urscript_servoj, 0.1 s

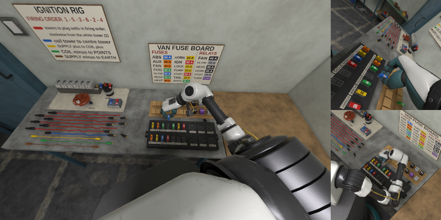R joints 5 33 94 -115 79 119, 399 -215 102, 0 1 -100, 47 88 1, 4, tips 15 38 124, 24 56 125, 7 56 125, -10 42 56, -22 41 51. Torso joints 448. Base. Head -25 55. Camera 56 -35 720, 52 -24 -82, -42 -91 0
servoj([0.0886, 0.5682, 1.6394, -2.0082, 1.3803, 2.0856])
rq_move(245)
set_thumb([0.015, 0.038, 0.124])
set_index([0.024, 0.056, 0.125])
set_middle([0.007, 0.056, 0.125])
set_ring([-0.010, 0.042, 0.056])
set_little([-0.022, 0.041, 0.051])
set_torso([0.448])
set_base([0.000, 0.000, 0.0000])
set_head([-0.4371, 0.9611])

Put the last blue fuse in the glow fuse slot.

servoj([0.0036, 0.5574, 1.7044, -2.0207, 1.3417, 2.1005])
rq_move(255)
set_thumb([0.017, 0.057, 0.117])
set_index([0.022, 0.047, 0.122])
set_middle([0.005, 0.046, 0.120])
set_ring([-0.011, 0.043, 0.056])
set_little([-0.021, 0.041, 0.051])
set_base([0.000, 0.000, -0.0001])
